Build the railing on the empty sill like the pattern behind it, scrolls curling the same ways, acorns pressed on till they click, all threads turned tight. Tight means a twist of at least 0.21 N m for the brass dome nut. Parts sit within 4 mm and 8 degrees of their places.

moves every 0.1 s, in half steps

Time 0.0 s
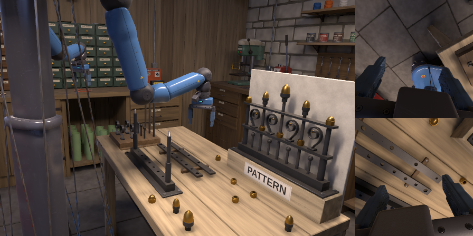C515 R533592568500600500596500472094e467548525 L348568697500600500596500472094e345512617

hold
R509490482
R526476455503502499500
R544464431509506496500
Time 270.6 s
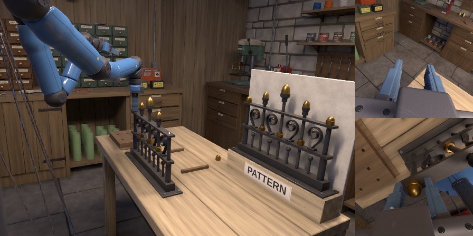C515 R450582592500600500524500403036e425523516 L413514651545529585588500453040e364561560

R498500499500398500500
R500500500500396500500
R500500500501396498500
R501498498501398498500
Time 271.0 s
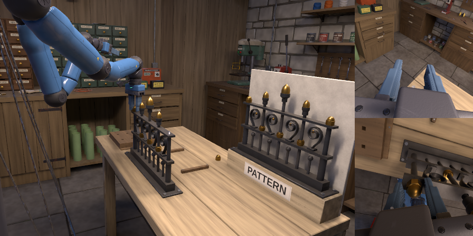C515 R450582592500600501585500448036e425524515 L413514651545529585588500453040e364561560

R499498497498398499500
R500500500498398499500
R500500500500398500500
R500500500500398500500
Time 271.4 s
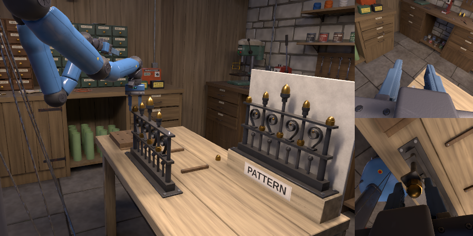C515 R450582592500600500599500513036e425523516 L413514651545529585588500453040e364561560

R500500500500404500500
R498498499500440500500
hold
R500500500
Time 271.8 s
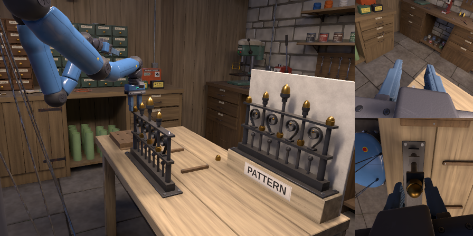C515 R450582592500600500577500564036e425523516 L413514651545529585588500453040e364561560

R500500500500500500500
hold
R500500500500500500464
hold
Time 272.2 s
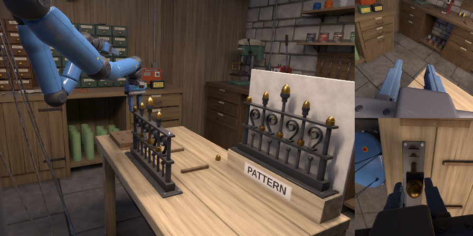C515 R450582592500600500577500564036e425523516 L413514651545529585588500453040e364561560

hold
hold
hold
hold
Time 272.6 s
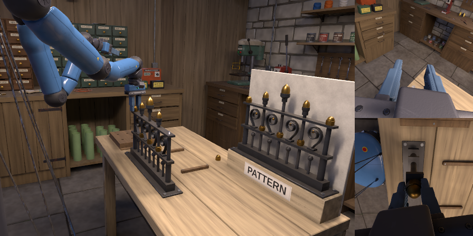C515 R450582592500600500577500564025e425523516 L413514651545529585588500453040e364561560

R498498499500508500500
R498498499500542500500
R498498499500580500500
R498498499500598500500
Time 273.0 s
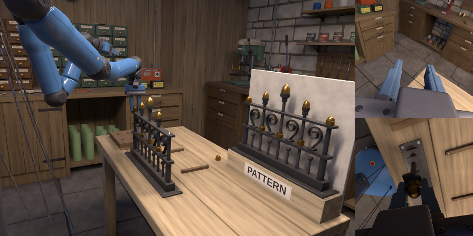C515 R450582592500600500596500528025e425523516 L413514651545529585588500453040e364561560

R498498499500602500500
R498498499500602500500
R498498499500602500500
R498498499500602500500
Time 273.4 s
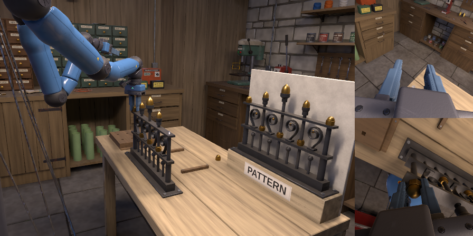C515 R450583592500600500588500453025e425523516 L413514651545529585588500453040e364561560

R498498499500602500500
R500498500500602500500
R500498500500600500500
R500498500500600500500
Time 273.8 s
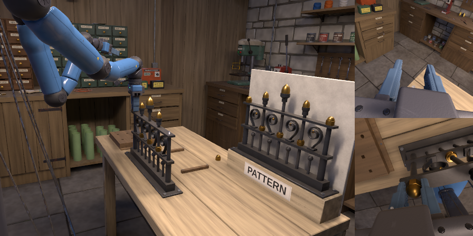C515 R450583592500600500531500405025e425523516 L413514651545529585588500453040e364561560

R498498499500602500500
R498498499500602500500
R498498499500602500500
R498498499500602500500
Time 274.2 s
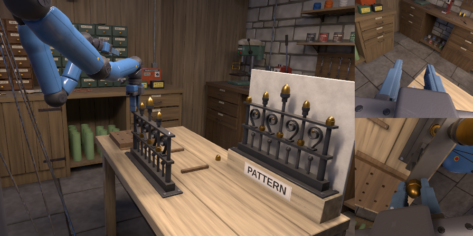C515 R450583592500600500455500411025e425523516 L413514651545529585588500453040e364561560

R498498499500594500500
R499498497500558500500
R499498497500520500500
hold
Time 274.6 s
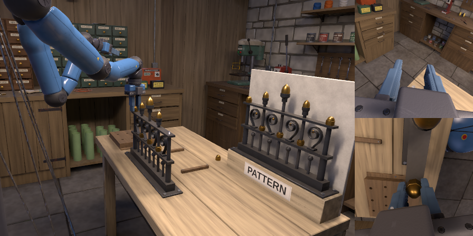C515 R450583592500600500428500431025e425523516 L413514651545529585588500453040e364561560

R498498499500504500500
hold
hold
R498498499500502500529 L498474499496496503514
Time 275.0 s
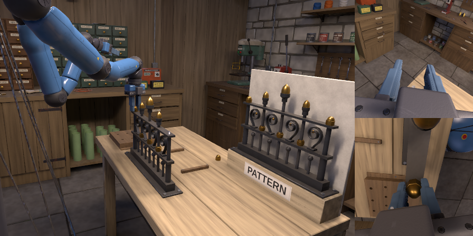C515 R450583592500600500428500431025e425523516 L413514651545529585588500453040e364561560

L497448501491492504500
L497432501485486508500
R499492497 L494430499478482511500
R501470498 L495438497482486508500
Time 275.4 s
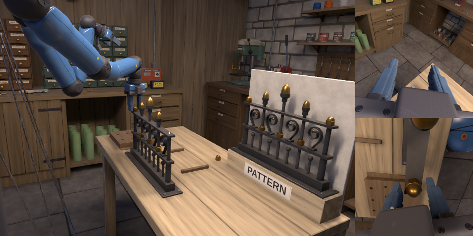C515 R450582592500600500427500431042e425523516 L412501651535540585592500462054e377552578

R504446497 L497456496489492503500
R517430493 L499478497
R536428483496498495500
R568436471490494490500
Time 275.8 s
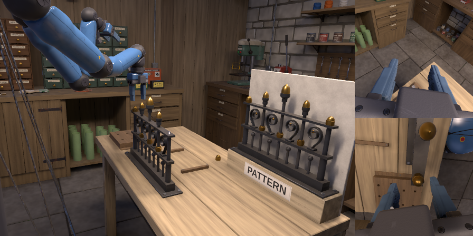C515 R456567590503600498428501430054e427522516 L412495651531545584594500465054e383546585

R596448456482490483500
R610460448477486479500
R614468441477484476500
R611474433476484473500
